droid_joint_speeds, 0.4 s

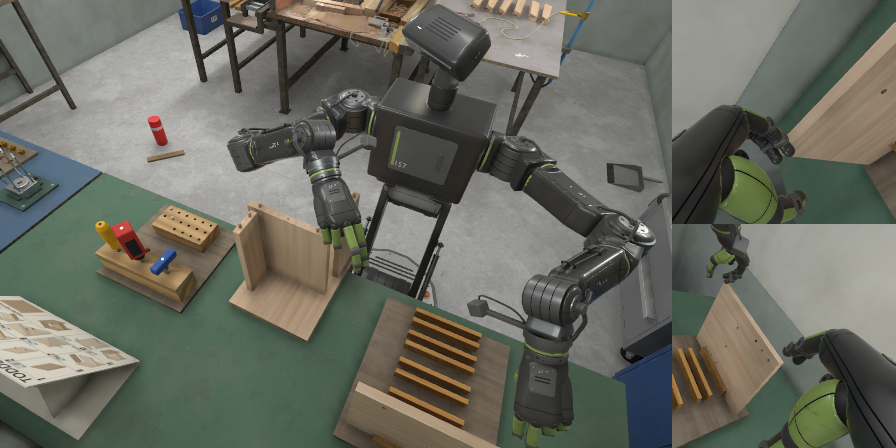R joints 84 36 -49 110 73 -75 30, 493 -44 1188, 20 28 -94, 72 61 34, 96, tips 15 -12 123, 24 106 124, 7 106 126, -10 40 66, -22 39 60. L joints 103 44 -87 77 61 -82 28, 628 338 1108, -1 33 -94, -100 -4 0, 34, tips 16 -23 124, 23 -72 125, 6 -73 125, -10 -40 66, -21 -39 59. Torso joints 417. Base. Camera 910 75 1778, -60 -22 -77, -41 91 6

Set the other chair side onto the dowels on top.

[0.02, -0.01, 0.00, 0.00, 0.01, -0.01, 0.01, 0.00, 0.000, 0.000, 0.000, 0.000, 0.000, 0.000, 0.000, 0.000, 0.000, 0.000, 0.000, 0.000, 0.000, 0.000, 0.000, -0.02, -0.41, -0.05, -0.70, 0.00, 0.21, -0.34, 0.57, 0.000, 0.000, 0.000, 0.000, 0.000, 0.000, 0.000, 0.000, 0.000, 0.000, 0.000, 0.000, 0.000, 0.000, 0.000, -0.006, 0.000, 0.000, 0.000]
